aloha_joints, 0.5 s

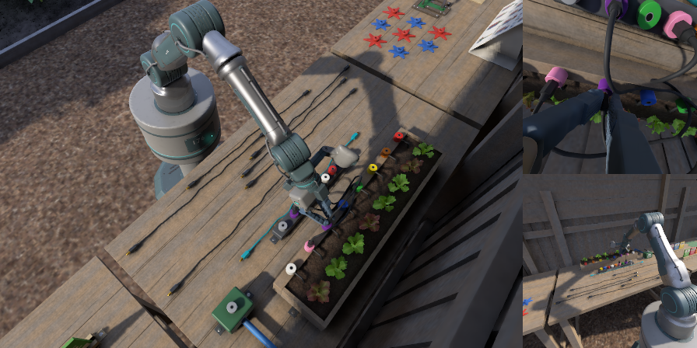R joints 2 39 82 18 26 -20, 796 12 121, 56 12 -82, -10 99 8, 12. Torso joints 66. Base. Camera 943 -374 987, -38 34 -86, 68 73 -1
[0.029, 0.681, 1.427, 0.312, 0.459, -0.346, 0.13, 0.066, 0.000, 0.000, 0.000]

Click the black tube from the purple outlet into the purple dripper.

[0.028, 0.706, 1.409, 0.283, 0.489, -0.320, 0.04, 0.065, 0.000, 0.000, 0.000]
